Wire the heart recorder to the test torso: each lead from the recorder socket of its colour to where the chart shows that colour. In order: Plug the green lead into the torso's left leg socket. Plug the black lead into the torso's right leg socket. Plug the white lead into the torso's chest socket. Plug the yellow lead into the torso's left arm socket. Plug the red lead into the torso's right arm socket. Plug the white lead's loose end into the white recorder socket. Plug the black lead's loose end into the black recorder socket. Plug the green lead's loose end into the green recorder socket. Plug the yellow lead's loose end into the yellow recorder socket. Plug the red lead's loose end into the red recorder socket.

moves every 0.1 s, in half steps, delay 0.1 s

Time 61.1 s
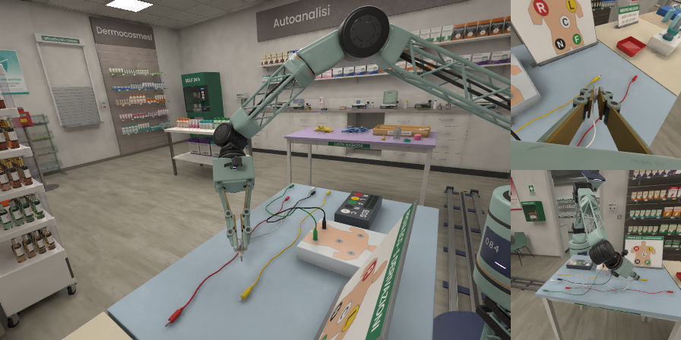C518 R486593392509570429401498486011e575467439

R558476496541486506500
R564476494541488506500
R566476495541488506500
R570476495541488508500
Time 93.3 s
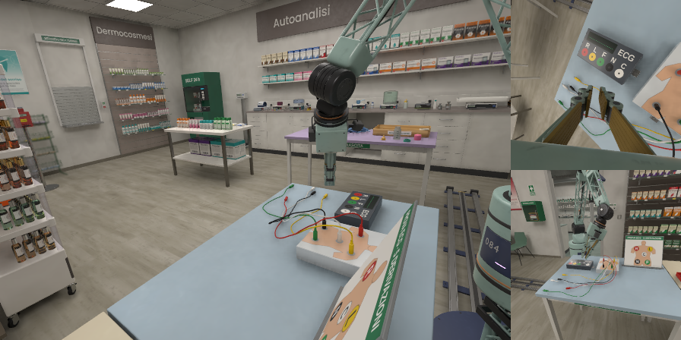C518 R559575452515588545483547414018e626413417

R488516559503476472500
R490514559501476472500
R488516559501476470500
R488516559501476470500
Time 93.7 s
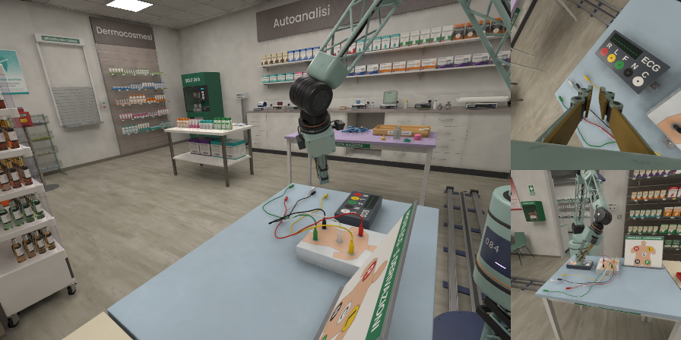C518 R556578464525584548509548413018e616420422

R488518559501476470500
R490516561501476470500
R492518561501476470500
R492518559501478470500
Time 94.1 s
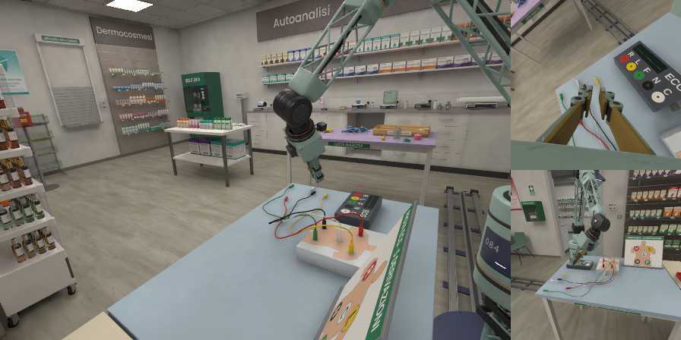C518 R554581477535578552534541415018e606429427

R492520557501478470500
R492520557499476470500
R493518553499476470500
R497518551501476470500
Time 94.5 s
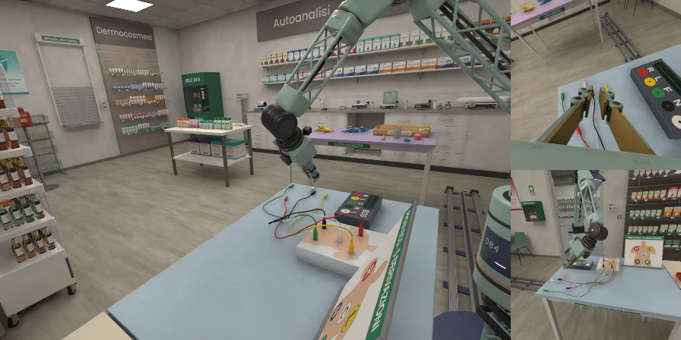C518 R553585489543571556555529421018e596438433

R497520549501476470500
R497522549501476470500
R499522546501478470500
R500522540501480474500
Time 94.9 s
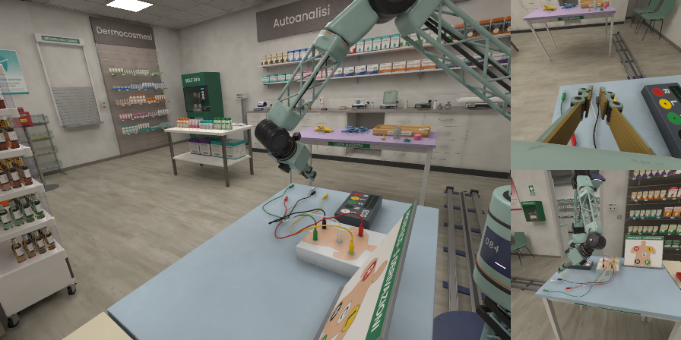C518 R552589499548562562571514431018e589448437

R503522534502484480500
R507522525501488486500
R506520518501492492500
R505514512
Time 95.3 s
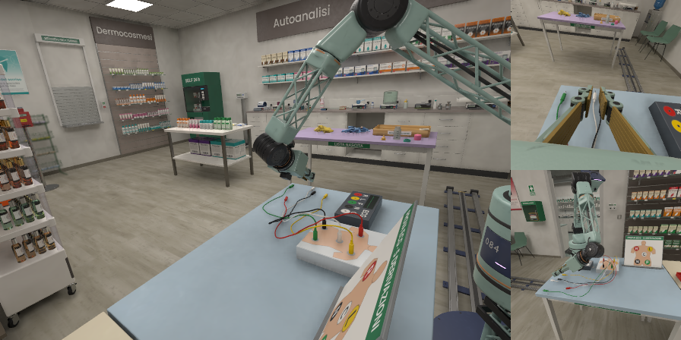C518 R553594506550554567580501439018e583455439

R503508506500498500500
R502504502
hold
hold
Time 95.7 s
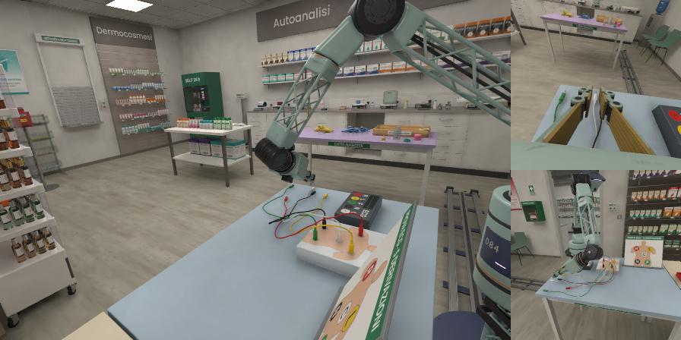C518 R553595508550553568581500441018e582457440

hold
R509510511500502500500
R518522520500504500500
R518534522500504500500
